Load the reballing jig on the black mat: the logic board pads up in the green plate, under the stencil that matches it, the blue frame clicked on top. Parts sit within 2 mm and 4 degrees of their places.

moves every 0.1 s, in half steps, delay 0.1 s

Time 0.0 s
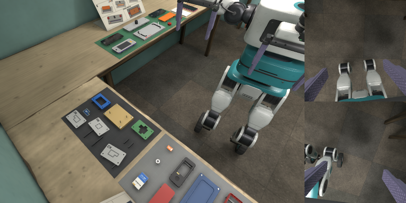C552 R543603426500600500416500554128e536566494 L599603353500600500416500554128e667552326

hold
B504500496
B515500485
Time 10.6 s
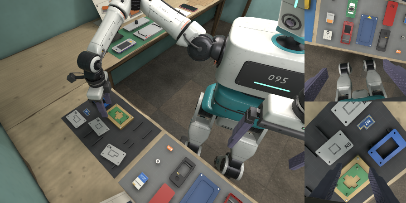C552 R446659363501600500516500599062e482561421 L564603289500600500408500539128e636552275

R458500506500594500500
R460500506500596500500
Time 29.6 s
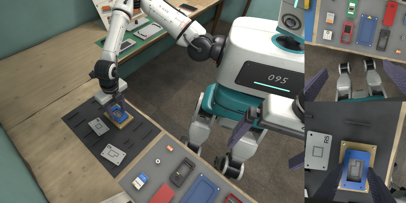C552 R459666361500600500568500573055e483559420 L564603289500600500408500539128e636552275

hold
hold
R500506500
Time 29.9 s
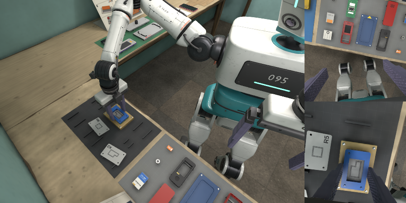C552 R459666361500600500568500573055e482560420 L564603289500600500408500539128e636552275

R500510500
R500514500
R500518500
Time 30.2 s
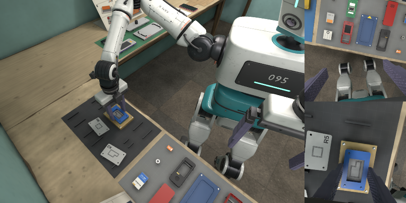C552 R459666361500600500568500573055e482560420 L565603289500600500408500539128e636552275

R500522500
hold
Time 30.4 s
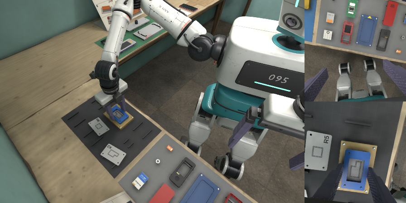C552 R459667361499600500568500573055e482560420 L565603289500600500408500539128e636552275

R500522500
R500520500
R500514500
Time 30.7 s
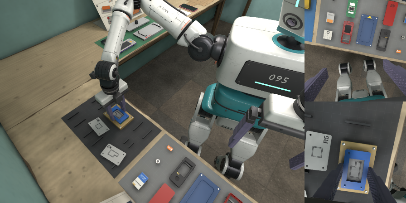C552 R459667361499600501568500573055e482560420 L565603289500600500408500539128e636552275

R500506500
R500500500
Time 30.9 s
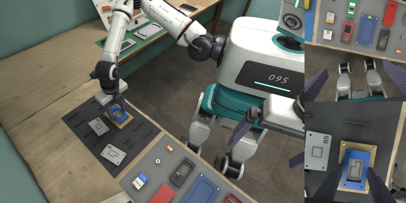C552 R459667361500600501568500573055e482560420 L565603289500600500408500539128e636552275

R500494498
R500492498
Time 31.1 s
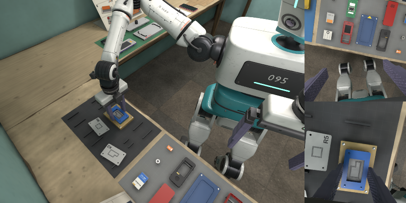C552 R459667361500600501568500573055e482560420 L564603289500600500408500538128e636552275

hold
hold
R500492500498500500511
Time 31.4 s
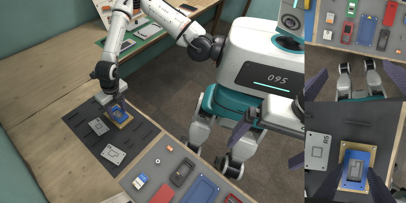C552 R459667361500600501568500573055e482560420 L564603289500600500408500539128e636552275

hold
hold
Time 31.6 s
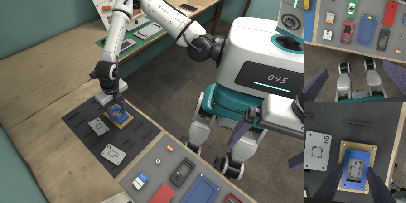C552 R459667361499600500568500573055e483559420 L564603289500600500408500539128e636552275

hold
hold
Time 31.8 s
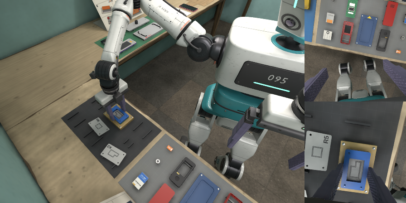C552 R458666361499600500568501573066e483559421 L564603289500600500408500539128e636552275

hold
R502500500502500498540
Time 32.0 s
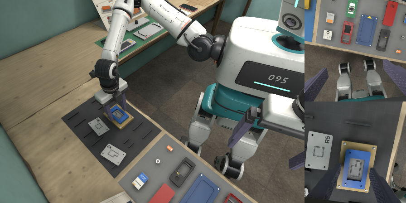C552 R458665361499600500568501573066e483559421 L564603289500600500408500539128e636552275

R502482500500500500540
R502460500500500500540
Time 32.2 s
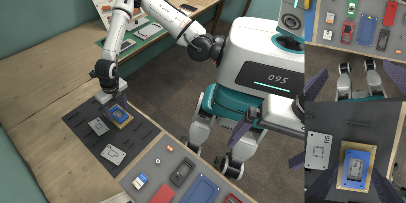C552 R459665361500600500568500573087e483559421 L564603289500600500408500539128e636552275

R508432501500500500522
R516414500
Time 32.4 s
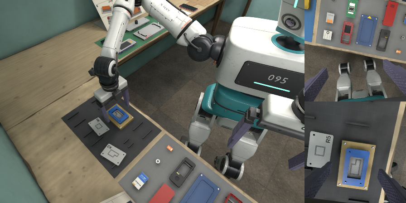C552 R459661361499600500568500573106e485557422 L564603289500600500408500539128e636552275

R532414503
R545424504
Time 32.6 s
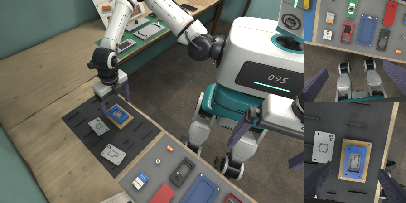C552 R461649361499600500568501573119e491551425 L564603289500600500408500539128e636552275

R539444504
R526464501
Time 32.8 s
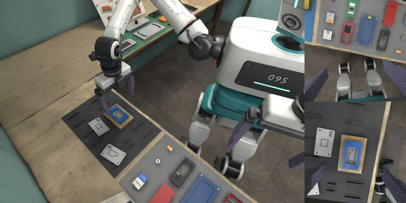C552 R465643361499600500568501573128e493550427 L564603289500600500408500539128e636552275

R514482501
hold
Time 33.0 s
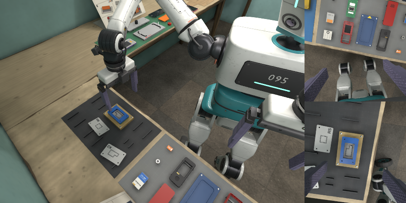C552 R468638362499600500568501574128e496548428 L564603289500600500408500539128e636552275

hold
hold
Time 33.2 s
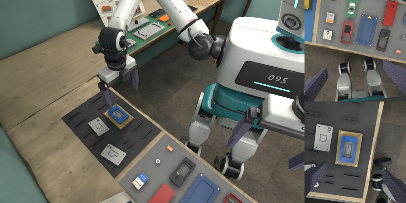C552 R469638362499600500568501574128e496548428 L564603289500600500408500539128e636552275

hold
hold
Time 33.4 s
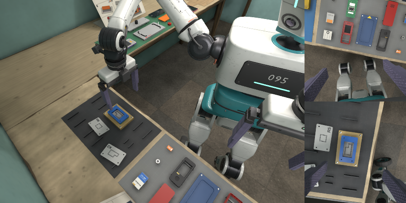C552 R469638362499600500568500574128e496548428 L564603289500600500408500539128e636552275

hold
hold
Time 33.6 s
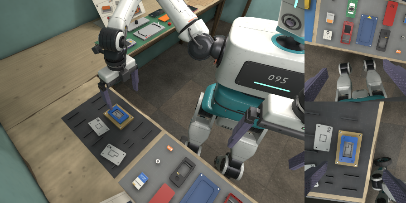C552 R469638362499600500568500573128e496548428 L564603289500600500408500539128e636552275

hold
hold
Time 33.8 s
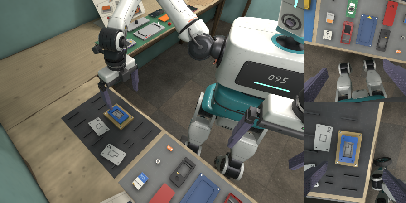C552 R469638362499600500568500573128e496548428 L564603289500600500408500539128e636552275

hold
hold
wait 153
done
